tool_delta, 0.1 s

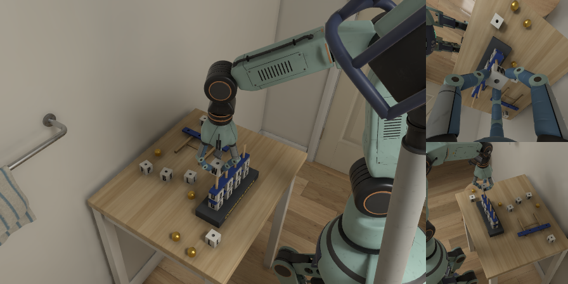R 31 670 681, 0 100 0, -84 0 54, 34, tips 0 -24 146, 22 12 146, -22 12 146. Base. Camera 880, 2 66 75, 100 -3 0

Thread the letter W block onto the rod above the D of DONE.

R500499506500500500485t500501500i496500499m504500499
